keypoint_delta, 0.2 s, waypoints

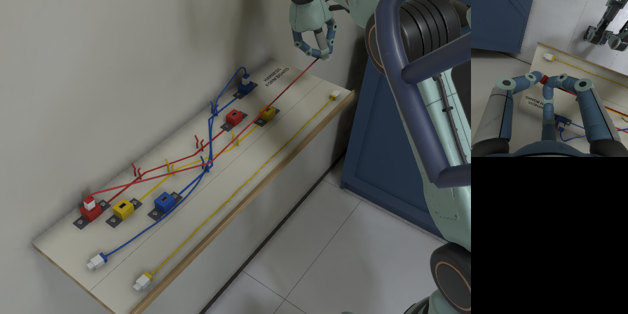R 196 608 945, 34 94 2, -70 27 -66, 8, tips 0 -23 147, 7 0 140, -6 1 140. Base. Camera 728, 0 70 71, 100 0 0

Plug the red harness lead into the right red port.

R522487473507498500497502495t500500500i484494488m515494489 B500500500
